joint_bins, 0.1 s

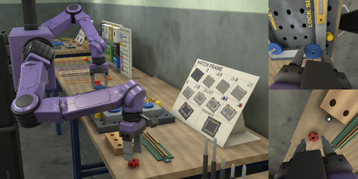R joints 150 123 40 102 -74 -124 -100, 341 -586 871, 0 -1 -100, 73 68 0, 55. L joints 122 32 55 127 83 72 140, 367 90 930, 0 0 -100, -98 22 0, 57. Torso joints 753. Base. Camera 50 -1551 1384, 28 92 -27, 95 -30 -1

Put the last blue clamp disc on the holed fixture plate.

128 128 128 128 128 128 128 149 127 128 128 128 127 127 129 125 128 128 128 128
